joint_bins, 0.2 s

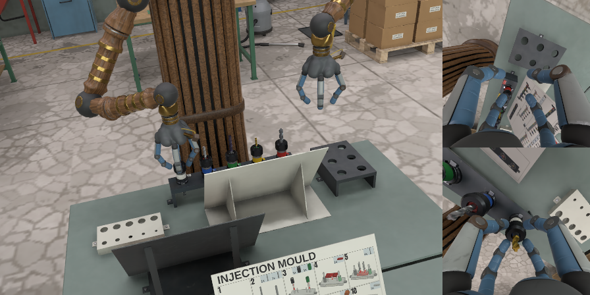R joints 86 36 -117 132 34 -109 145, 417 -200 989, 0 0 -100, -10 -100 0, 49, tips 0 -35 179, 34 0 178, 1 33 178, -34 1 178. L joints 79 101 -119 142 74 -64 -51, 401 363 1128, 0 0 -100, 40 91 0, 70, tips 0 45 179, 45 0 179, 0 -45 179, -44 0 179. Torso joints 559. Base. Camera 1787 -268 1884, -84 14 -53, 23 97 -10

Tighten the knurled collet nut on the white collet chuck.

109 148 143 140 152 126 145 74 128 126 127 130 128 128 128 129 129 126 127 128 128 128 128 128 129 128 128 92 128 128 128 128 128 128 128 128 128 128 128 128 127 128 128 128
